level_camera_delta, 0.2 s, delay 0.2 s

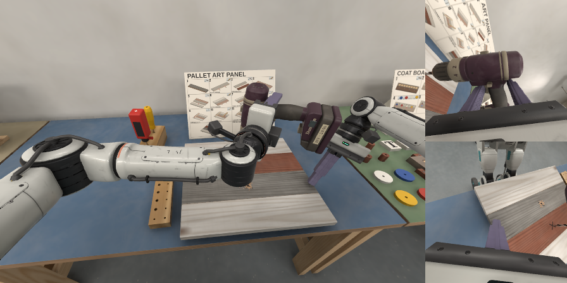R 333 463 348, -41 87 -29, -85 -24 48, 0. L 172 235 426, 50 5 87, 2 -100 5, 59. Base. Head 0 40. Camera 516, 0 64 77, 100 0 0

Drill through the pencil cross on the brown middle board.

R500504499500500500500 L500502500500500499490 B500500500 E500500
